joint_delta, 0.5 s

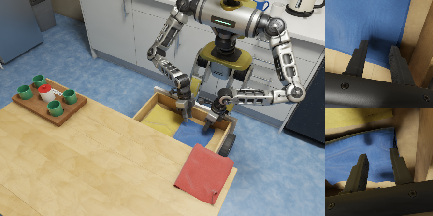R joints 32 20 -60 100 -141 79 149, 390 2 726, 14 31 -94, -99 -1 -16, 33. L joints 40 40 -70 109 48 -73 -27, 389 109 727, 16 -21 -97, -99 -2 -16, 33. Torso joints 379. Base. Camera 1186 333 1691, -59 -36 -72, -53 85 1

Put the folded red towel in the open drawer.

R499513507598500570551500 L518532499598513451555500 B500500500
